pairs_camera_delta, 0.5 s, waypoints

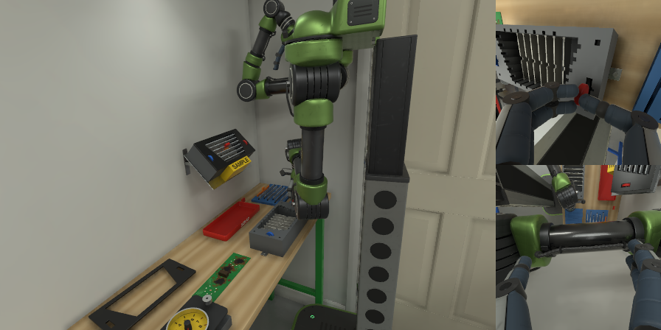R 190 -428 1145, 8 95 30, -92 -5 40, 126, tips 0 -75 146, 12 74 147, -12 74 147. L 206 156 1181, -16 98 -9, 48 16 86, 1, tips 0 9 128, 12 -8 131, -12 -9 130. Base. Camera 1471, -7 -95 -31

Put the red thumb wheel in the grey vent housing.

R: position x=+0 y=+0 z=+1 rotation rx=-0.1 ry=+0.0 rz=+0.0 | L: position x=-1 y=+7 z=+3 rotation rx=-1.5 ry=-0.5 rz=+0.3 grip=-1 thumb thumb_x=+0 thumb_y=-5 thumb_z=-3 index index_x=+0 index_y=+5 index_z=-3 middle middle_x=+0 middle_y=+3 middle_z=-2 | base forward=+0 left=+0 turn_left=+0.0
